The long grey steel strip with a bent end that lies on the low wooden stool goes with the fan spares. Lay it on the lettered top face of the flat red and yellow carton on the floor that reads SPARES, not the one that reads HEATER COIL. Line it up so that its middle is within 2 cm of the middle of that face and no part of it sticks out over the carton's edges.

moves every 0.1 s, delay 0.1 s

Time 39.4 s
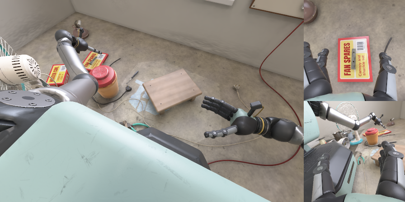C560 R549606295403508524525525593126t500425645i523574647m500574647r477574647e635571204 L387643440510578562594514468126t500576645i523398629m500426647r477401633e431603330

L498487496499498497500
hold
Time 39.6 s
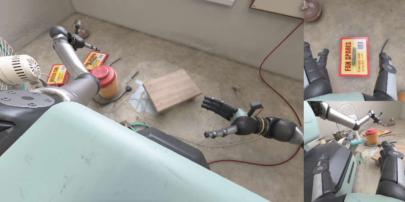C560 R549606295403508524525525593126t500425645i523574647m500574647r477574647e635571204 L386639439510578562595511470126t500576645i523398629m500426647r477401633e432603331

hold
hold
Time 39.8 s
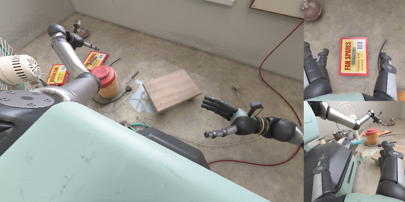C560 R549606295403508524525525593126t500425645i523574647m500574647r477574647e635571204 L386638439511578561595510471126t500576645i523398629m500426647r477401633e432603331

hold
hold
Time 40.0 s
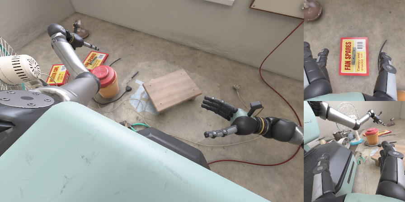C560 R549606295403508524525525593126t500425645i523574647m500574647r477574647e635571204 L386638439511578561595510471126t500576645i523398629m500426647r477401633e432603331

hold
hold
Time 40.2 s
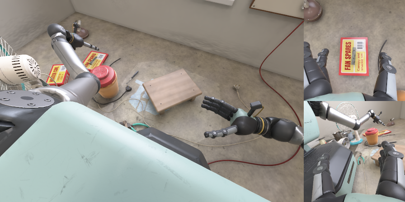C560 R549606295403508524525525593126t500425645i523574647m500574647r477574647e635571204 L386638439511578561595510471126t500576645i523398629m500426647r477401633e432603331

hold
hold
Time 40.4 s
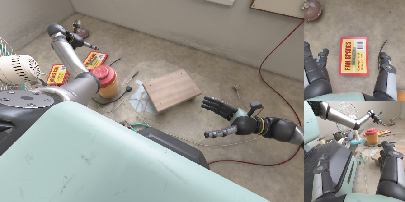C560 R549606295403508524525525593126t500425645i523574647m500574647r477574647e635571204 L386638439511578561595510471126t500576645i523398629m500426647r477401633e432603331

hold
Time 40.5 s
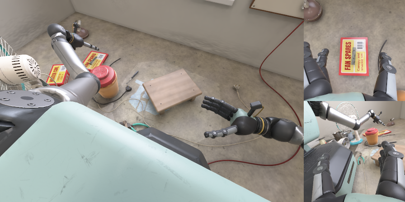C560 R549606295403508524525525593126t500425645i523574647m500574647r477574647e635571204 L386638439511578561595510471126t500576645i523398629m500426647r477401633e432603331

hold
hold
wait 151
done
